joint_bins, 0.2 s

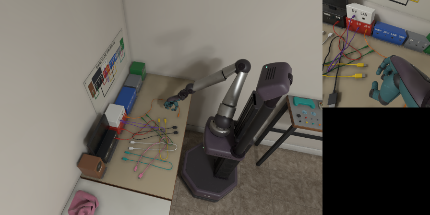R joints 101 39 81 129 -28 15 8, 429 -88 71, 6 37 -93, 99 -14 0, 9, tips 17 30 106, 18 64 108, 6 43 74, -10 40 66, -21 40 59. Torso joints 587. Base. Camera 287 805 1220, 14 -61 -78, -97 -23 0

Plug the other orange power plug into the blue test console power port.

136 132 129 130 127 130 122 25 128 128 128 128 128 128 128 128 128 128 128 128 128 128 128 128 128 128 128
